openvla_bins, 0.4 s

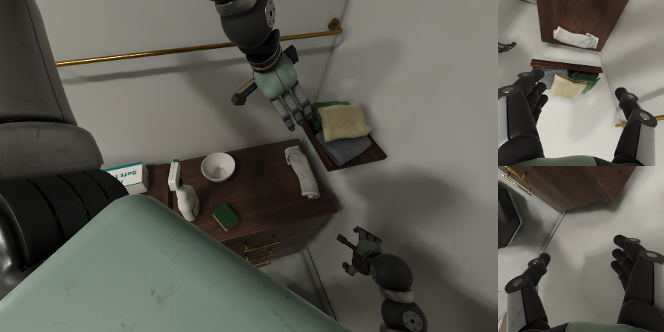R 348 275 667, 17 19 97, 53 -85 7, 99, tips 0 -59 145, 23 57 147, 0 57 147, -23 58 147. L 89 -156 496, 39 24 89, -43 -81 40, 110, tips 0 65 145, 23 -63 146, 0 -63 147, -23 -63 147. Base. Head 32 54. Camera 791, 0 -59 -81

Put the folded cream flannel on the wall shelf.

done
